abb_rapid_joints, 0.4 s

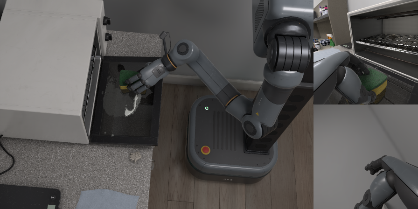R joints 13 16 -12 143 7 -52 80, 534 -111 1385, 58 80 -14, 77 -48 43, 96, tips 17 -13 122, 29 106 124, 6 107 125, -18 107 121. L joints -2 20 -48 105 -47 -79 126, 505 123 943, 59 -13 -79, -48 -85 -21, 43, tips 17 -17 124, 26 -74 125, 6 -78 125, -15 -72 121. Torso joints 785. Camera 419 884 2312, 0 -44 -90, -100 -8 4
T_ROB_R: MoveAbsJ [13.1,16.0,-11.5,143.5,7.1,-52.5,79.6], vmax, fine, tool0;
T_ROB_R: g_MoveTo 96.0;
T_ROB_R: Set_thumb [16.8,-12.7,121.9];
T_ROB_R: Set_index [29.1,105.9,123.5];
T_ROB_R: Set_middle [5.6,107.0,124.6];
T_ROB_R: Set_ring [-18.0,106.8,121.1];
T_ROB_L: MoveAbsJ [-2.0,20.2,-48.2,105.4,-47.4,-78.8,125.9], vmax, fine, tool0;
T_ROB_L: g_MoveTo 43.3;
T_ROB_L: Set_thumb [17.3,-16.6,123.7];
T_ROB_L: Set_index [26.0,-74.3,124.6];
T_ROB_L: Set_middle [5.6,-78.3,125.3];
T_ROB_L: Set_ring [-14.8,-72.2,121.4];
Set_torso [784.8];

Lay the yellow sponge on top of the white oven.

T_ROB_R: MoveAbsJ [13.2,15.9,-11.6,143.4,7.0,-52.5,79.7], vmax, fine, tool0;
T_ROB_L: MoveAbsJ [-5.6,21.7,-47.4,108.7,-48.9,-80.3,126.6], vmax, fine, tool0;
T_ROB_L: g_MoveTo 28.9;
T_ROB_L: Set_thumb [16.8,-21.9,123.2];
T_ROB_L: Set_index [26.4,-72.7,124.5];
T_ROB_L: Set_middle [5.6,-74.3,124.3];
T_ROB_L: Set_ring [-15.0,-70.1,120.8];
